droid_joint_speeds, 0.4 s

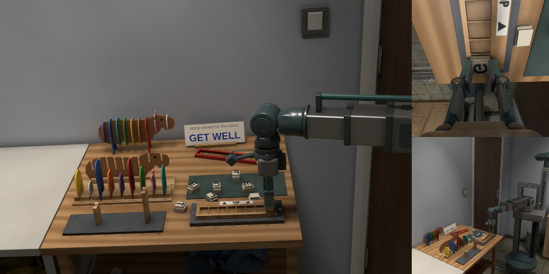R joints 21 88 72 72 0 -88 163, 612 -216 58, 0 0 -100, -8 -100 0, 24. Torso joints 615. Camera 765 1056 891, 0 -89 -45, -100 4 -7

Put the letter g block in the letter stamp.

[0.00, -0.03, 0.000, 0.000, 0.00, 0.03, 0.00, 1.00, 0.000]
